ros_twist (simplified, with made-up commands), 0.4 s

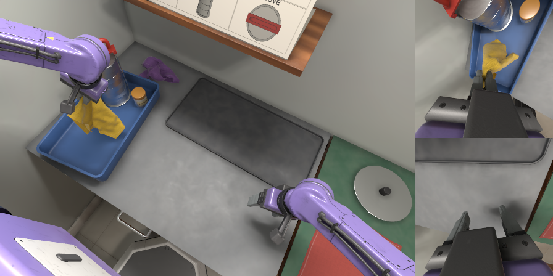R 441 -164 89, -2 26 -97, 25 -93 -26, 70. L 386 408 233, -7 45 -89, 14 -88 -45, 10. Base. Camera 219 -79 798, 40 22 -89, 55 -84 4

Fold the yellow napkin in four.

right_twist: {linear: {x: -0.011, y: 0.005, z: 0.006}, angular: {x: 0.04, y: -0.18, z: 0.28}}
right_gripper: {position: 0.070}
left_twist: {linear: {x: 0.012, y: -0.115, z: 0.046}, angular: {x: -0.15, y: -0.02, z: 0.02}}
left_gripper: {position: 0.007}
cmd_vel: {linear: {x: 0.000, y: 0.000}, angular: {z: 0.000}}
